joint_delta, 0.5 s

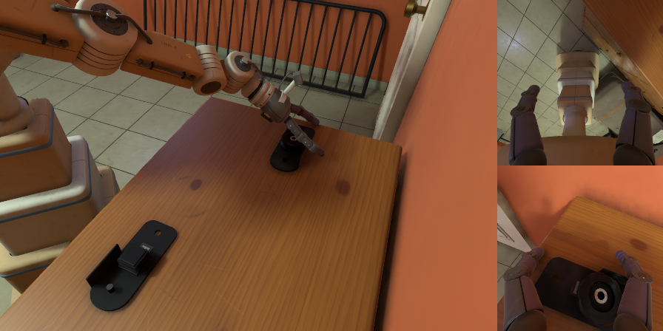R joints 58 -3 -66 13 8 -42 161, 676 -303 22, 69 -44 -58, -44 -89 14, 116, tips 0 -66 146, 0 66 147. L joints 119 -16 -92 89 -80 27 -73, 282 -36 240, 0 0 -100, 0 -100 0, 126, tips 0 75 146, 0 -74 147. Torso joints 518. Camera 308 -800 509, 27 66 -70, 93 -36 1

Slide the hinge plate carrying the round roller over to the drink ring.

R437588515713549398447500t500499499i500501500 L500500499498500501498500
